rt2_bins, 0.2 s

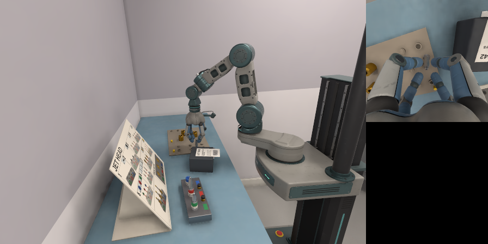R 428 -249 84, 0 0 -100, 86 52 0, 32, tips 0 -25 157, 25 0 158, 0 26 158, -26 0 158. Base. Camera 521 764 568, -2 -94 -35, -100 5 -6

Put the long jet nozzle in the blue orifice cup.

0 128 128 109 128 128 128 204 128 128 128 128 128 128 128 128 128 128 128 128 128 128 128
